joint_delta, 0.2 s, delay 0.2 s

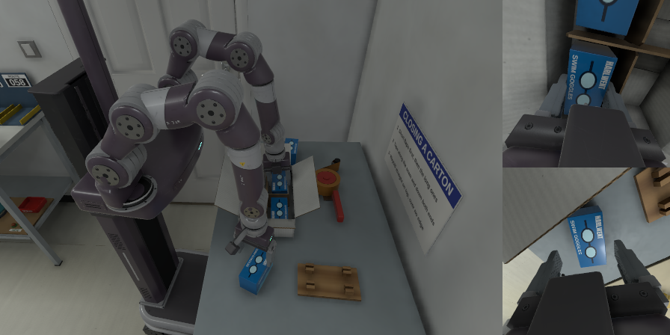R joints -3 37 28 110 0 6 -70, 371 -175 112, -1 0 -100, 96 -29 -1, 85. L joints -4 25 61 83 -24 4 -55, 400 170 78, 13 2 -99, -98 -12 -13, 57. Torso joints 795. Base. Camera 480 -647 868, -17 73 -66, 98 19 -4

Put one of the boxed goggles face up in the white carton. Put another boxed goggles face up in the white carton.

R500499501502500499500500 L508690213644715512279496 B500500500
